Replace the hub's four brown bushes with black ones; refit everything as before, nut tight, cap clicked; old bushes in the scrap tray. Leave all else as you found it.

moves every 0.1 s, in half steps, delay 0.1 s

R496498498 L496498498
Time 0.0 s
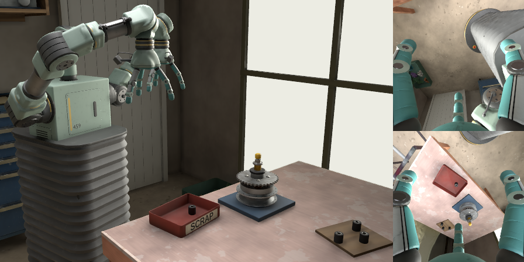C515 R458558571500600500556500583142t500418647i571541647m429541647e399520538 L464562651500600500444500417142t500582647i571459647m429459647e454506721

B502502502
B506507506
R499498502 B512515511
B519523517
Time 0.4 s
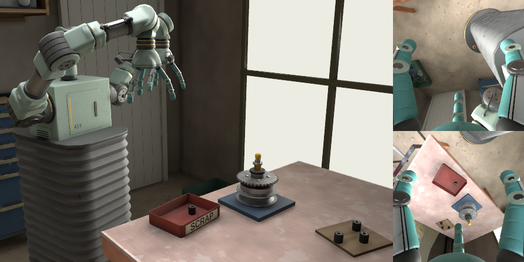C515 R460558572500600500555500583142t500418647i571541647m429541647e402520539 L465561652500600500445500417142t500582647i571459647m429459647e455506722

B525530522
B529537527
B533543532
B537547536
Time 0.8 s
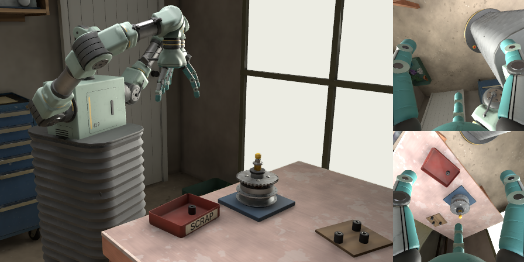C515 R482558584500600500549500587142t500418647i571541647m429541647e423520546 L482562664500600500451500413142t500582647i571459647m429459647e465506731

L495496506 B540551538
B542554540
B543555541
B544555542
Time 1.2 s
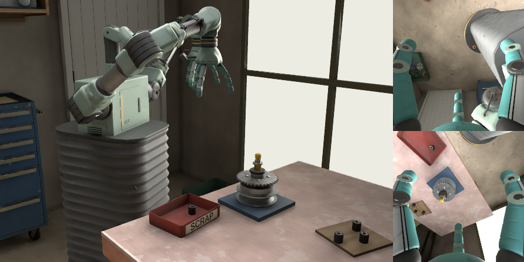C515 R514558606500600500539500592142t500418647i571541647m429541647e458520561 L504562687500600500461500408142t500582647i571459647m429459647e479506751

B543555541
B542554540
B539551538
B536546535
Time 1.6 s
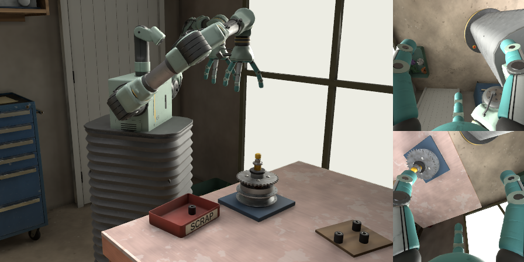C515 R545558634500600500528500596142t500418647i571541647m429541647e495520582 L526562713500600500472500404142t500582647i571459647m429459647e493506773

B533541531
B529536526
B523529522
B517521517
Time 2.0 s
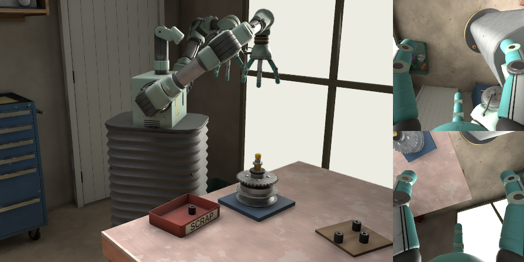C515 R565558657500600500519500598142t500418647i571541647m429541647e522520601 L539562733500600500481500402142t500582647i571459647m429459647e501506791

L494496495 B512514511
B506507505
hold
hold
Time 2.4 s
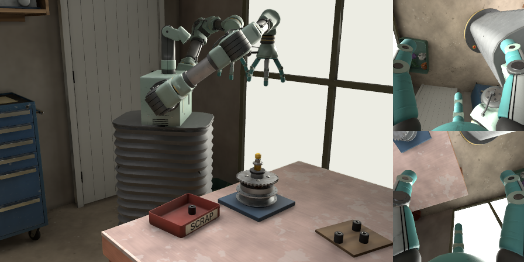C515 R571558664500600500516500599142t500418647i571541647m429541647e531520608 L543562740500600500484500401142t500582647i571459647m429459647e504506798

hold
hold
hold
hold
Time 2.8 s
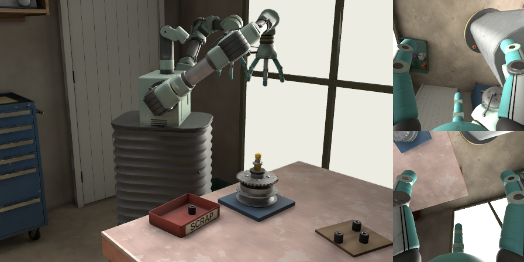C515 R570558663500600500516500599142t500418647i571541647m429541647e531520609 L542562739500600500484500401142t500582647i571459647m429459647e504506798

hold
R494496495
hold
hold
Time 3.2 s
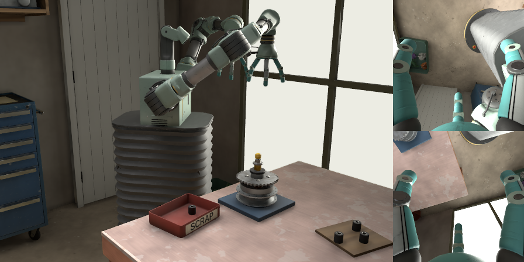C515 R571558663500600500516500599142t500418647i571541647m429541647e531520609 L543562739500600500484500401142t500582647i571459647m429459647e504506798

hold
hold
hold
hold
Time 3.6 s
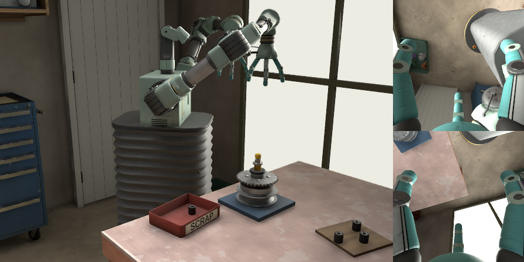C515 R571558663500600500516500599142t500418647i571541647m429541647e531520609 L543562739500600500484500401142t500582647i571459647m429459647e504506798

R492510474500502500500t500507500i494497500m506497500
R486526448500504500500t500512500i490494500m510494500
R481544417500506500500t500511500i490494500m510494500
R477554395500508500500t500509499i491495499m509495499
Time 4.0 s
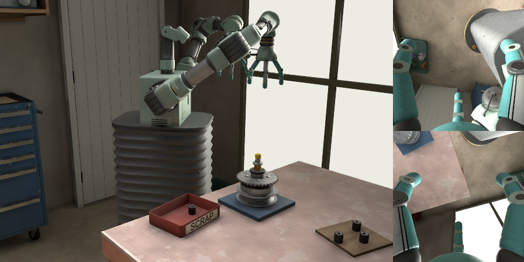C515 R569561658500600500518500598129t500427647i563536647m437536647e531521605 L543562740500600500484500401142t500582647i571459647m429459647e504506798

R473560385500510500500t500506500i491495500m509495500
R473562380500510500500t500505500i490494500m510494500
R472562382500510500500t500505500i490494500m510494500
R472562382500510500500t500507500i490494500m510494500
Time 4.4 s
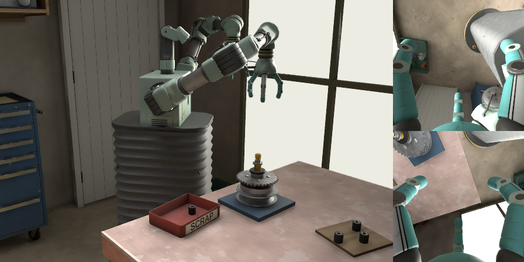C515 R565572638500600500524500597107t500435647i552530647m448530647e526529586 L543562739500600500484500401142t500582647i571459647m429459647e504506798

R472562382500510500500t500508500i490494500m510494500
R472562382500510500500t500508500i490494499m510494499
R474562383500510500500t500508500i490494495m510494495
R474562383500510500500t500509500i490494491m510494491
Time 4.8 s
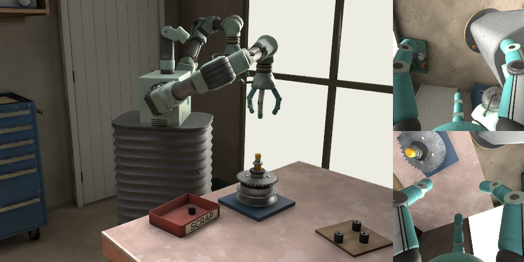C515 R561583617500600500530499596082t500445647i540523646m460523646e515539569 L543562739500600500484500401142t500582647i571459647m429459647e504506798

R473562385500508500500t500509500i489494487m511494487
R474562387498508499500t500511495i490494490m510494490
R476564394497510501500t500512491i490495494m510495494
R479566407497510501500t500512488i493496498m507496498
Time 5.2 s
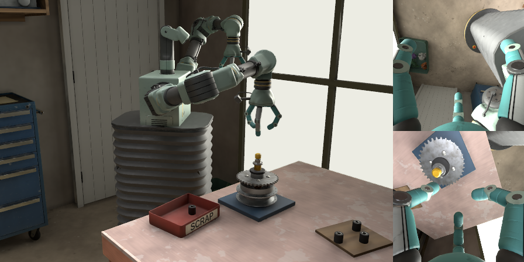C515 R556595596500600501535499594053t500457644i527515633m473515633e502548556 L543562739500600500484500401142t500582647i571459647m429459647e504506798

R484562433500508500500t500513490 L497498501
R489556457t500510494
R493536481t500507497i499499500m501499500
R496518494t500505499
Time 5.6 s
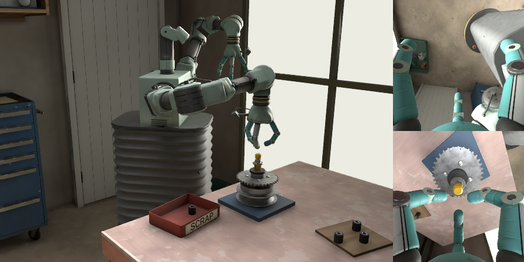C515 R554606584500600501539499592035t500472633i521512632m479512632e493556550 L543562739500600500484500401142t500582647i571459647m429459647e504506798

Rt500496502i496498498m504498498
Rt500505498i484491490m516491490
Rt500503500i500500501m500500501
hold
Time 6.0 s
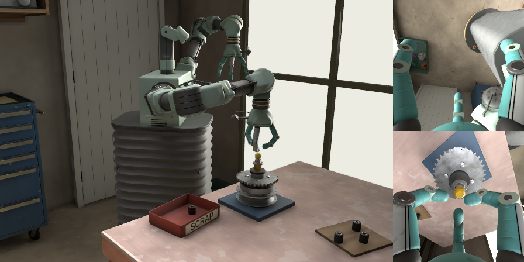C515 R554608584500600501539499592020t500475632i513507628m487507628e493557550 L543562739500600500484500401142t500582647i571459647m429459647e504506798

Rt500500501
hold
hold
R497494503
hold
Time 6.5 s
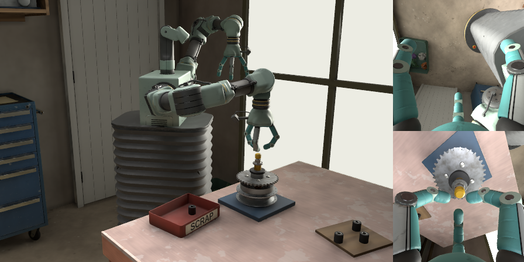C515 R554608584500600501539499592030t500477633i520511633m480511633e493557550 L543562739500600500484500401142t500582647i571459647m429459647e504506798

hold
hold
R497510503
R497524503497502501500
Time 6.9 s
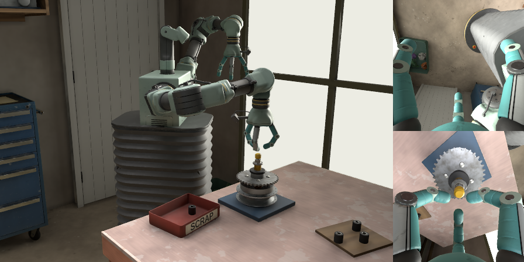C515 R554607584500600501539499592030t500477633i520511633m480511633e493557550 L543562739500600500484500401142t500582647i571459647m429459647e504506798

R495532502
R497532503
R497528503
R497522501
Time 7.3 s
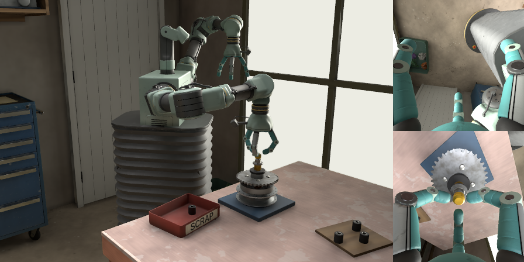C515 R553613584500600499540501592030t500477633i520511633m480511633e493559550 L543562739500600500484500401142t500582647i571459647m429459647e504506798

R497514501
hold
hold
Rt500506500i496498500m504498500
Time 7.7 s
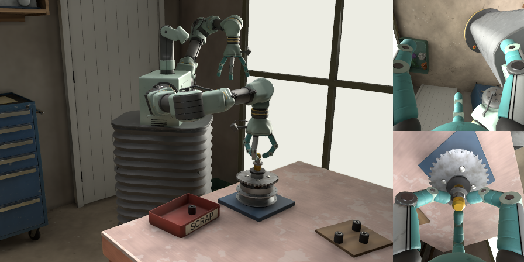C515 R553616584500600499540501592030t500477633i520511633m480511633e493561549 L543562739500600500484500401142t500582647i571459647m429459647e504506798

Rt500513500i489494500m511494500
Rt500505498i494497497m506497497
Rt500501499i498499499m502499499
Rt500503496i494496495m506496495
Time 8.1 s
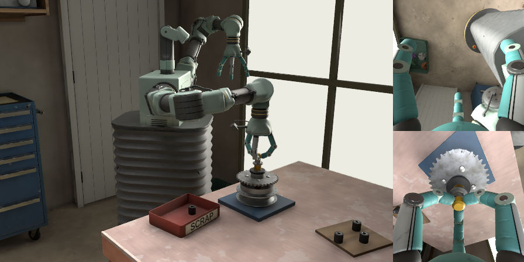C515 R553616584500600499540501592018t500483633i514509633m485509633e493561549 L543562739500600500484500401142t500582647i571459647m429459647e504506798

Rt500510494i486492490m514491490
Rt500516490i479488483m521488483
Ri480488483m521488483
hold
R499490502
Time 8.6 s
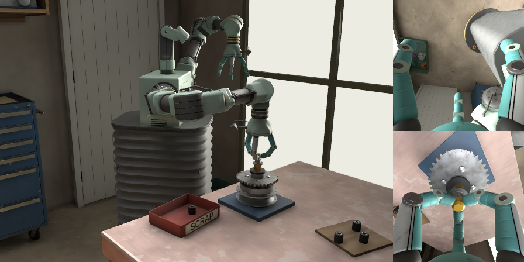C515 R553616584500600499540501592015t500485632i513508632m486508632e493561549 L543562739500600500484500401142t500582647i571459647m429459647e504506798

R499486502m520488482
R499480502
R499476502
R497476501
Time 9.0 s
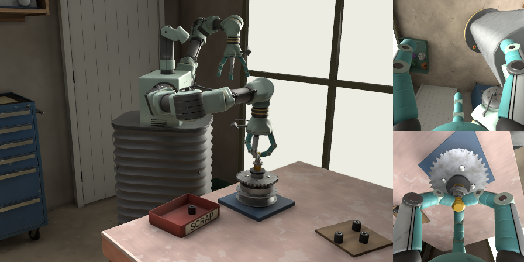C515 R553615584500600500540501592014t500485632i513507632m488508631e493561549 L543562739500600500484500401142t500582647i571459647m429459647e504506798

R497480501m518488485
R497484501
hold
R497496501
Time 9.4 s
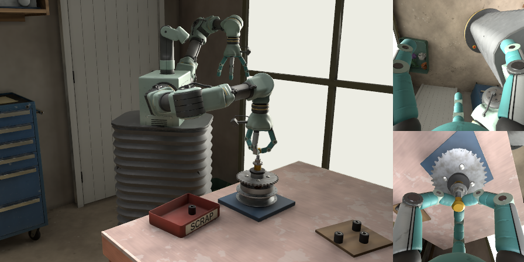C515 R553612584500600499540501592013t500485631i513508632m488508631e493559550 L543562739500600500484500401142t500582647i571459647m429459647e504506798

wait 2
R515496505t500512492i483489486m516488487
R536498508500498500500t500511492i484490487m514489488
R564516514t500511493i485491488m513490489
R582540518t500510493i486491489m513490490
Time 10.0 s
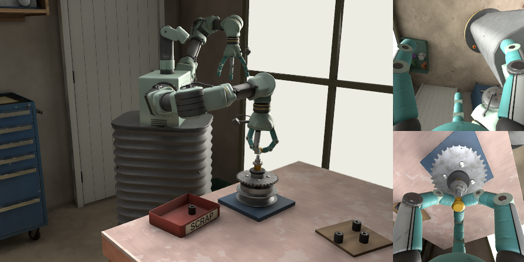C515 R556611585500600500539501592013t500485632i513507632m488508631e495559551 L542562739500600500484500401142t500582647i571459647m429459647e504506798

R592558520501498498500i487491490m512491491
R594566521501498498500t500510494
R592568520i487492490
R590572519501498498500t500510494m511491492
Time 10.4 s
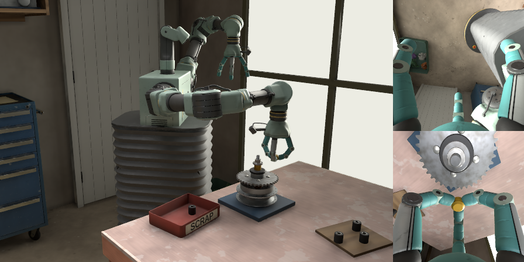C515 R572620588499600500538500592014t500484632i513507632m488507631e509562557 L543562739500600500484500401142t500582647i571459647m429459647e504506798

R588574518i488492491
R584576518499498497500
R580578517499498497500
R574580516
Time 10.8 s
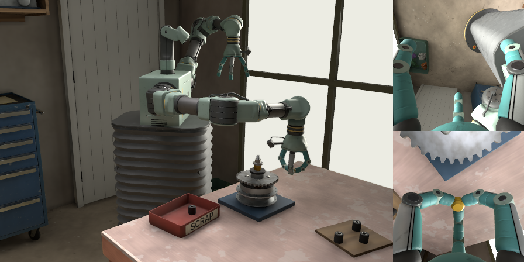C515 R588634591499600501537500593014t500484632i513507632m487507632e522570566 L543562739500600500484500401142t500582647i571459647m429459647e504506798

R562582513501498498500
R548580511
R531570505
R516558503498498499500
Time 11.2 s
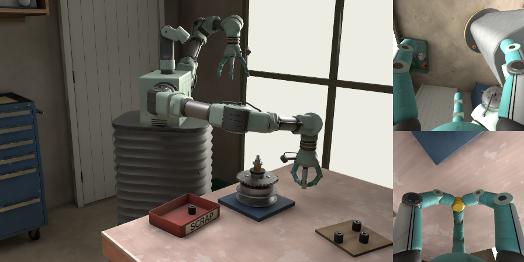C515 R600649593500600501536499593014t500484632i513507632m487507632e532579577 L543562739500600500484500401142t500582647i571459647m429459647e504506798

R504540502
R499530502
R498522499
R498520499t500507495i491493493m508493494
